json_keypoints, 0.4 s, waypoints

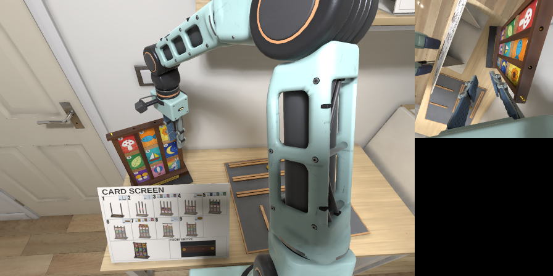R 476 211 339, 1 0 -100, 74 67 0, 36. Base. Camera 0 131 830, 69 -4 -72, -5 -100 0
{"arm": {"points": [474.7, 211.2, 458.9, 455.1, 192.1, 338.8, 496.2, 229.7, 339.0]}, "base": [0.0, 0.0, 0.000]}

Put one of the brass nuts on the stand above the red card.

{"arm": {"points": [491.5, 90.6, 374.4, 479.1, 65.7, 254.4, 505.1, 115.0, 254.4]}, "base": [0.0, -0.1, 0.000]}
